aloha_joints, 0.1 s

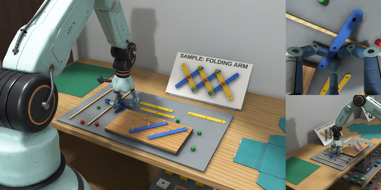R joints -9 45 96 8 31 10, 508 112 15, 1 9 -100, 99 -13 0, 21, tips 0 -20 133, 15 10 131, -15 10 131. Torso joints 292. Base. Camera -335 -472 618, 76 44 -47, 49 -87 -1
[-0.166, 0.794, 1.675, 0.135, 0.537, 0.178, 0.15, 0.000, -0.020, 0.133, 0.015, 0.010, 0.131, -0.015, 0.010, 0.131, 0.292, 0.000, 0.000, 0.000]

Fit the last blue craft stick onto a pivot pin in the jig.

[-0.166, 0.792, 1.676, 0.134, 0.538, 0.179, 0.04, 0.000, -0.017, 0.131, 0.014, 0.008, 0.130, -0.014, 0.008, 0.130, 0.292, 0.000, 0.000, 0.000]
